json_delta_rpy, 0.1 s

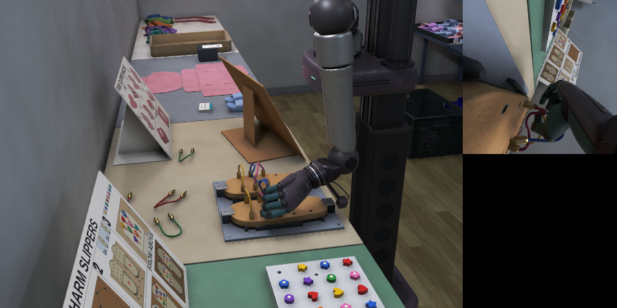R 367 375 62, 82 -40 -40, 43 90 -1, 8, tips 18 31 107, 18 63 108, 6 43 74, -10 41 64, -21 39 59. Base. Camera 547 1405 689, -10 -90 -42, -99 13 -4

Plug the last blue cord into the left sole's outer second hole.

{"arm": {"grip": 0.03, "thumb": {"thumb_x": -0.2, "thumb_y": 4.0, "thumb_z": 0.4}, "index": {"index_x": 0.0, "index_y": -3.9, "index_z": 0.1}, "ring": {"ring_x": 0.0, "ring_y": -1.0, "ring_z": 1.4}}}
